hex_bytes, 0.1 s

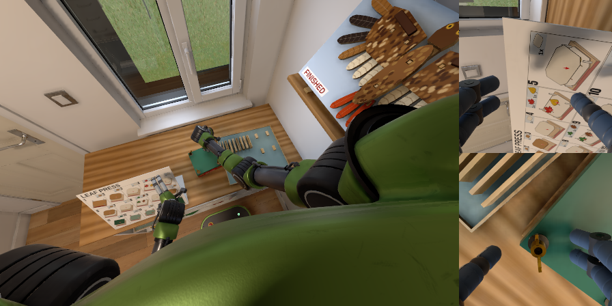R -130 898 492, 1 100 -1, -31 -1 -95, 71, tips 0 -45 146, 12 43 146, -12 43 147. L -326 721 176, -60 37 71, 13 92 -37, 73, tips 0 46 146, 12 -45 146, -12 -44 147. Base. Head -20 64. Camera 1771, 0 90 43, 100 0 0

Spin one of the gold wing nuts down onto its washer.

80080080080080080069980080080080080080080080080080080080080080080069A800800800800800800800800800800800800800800
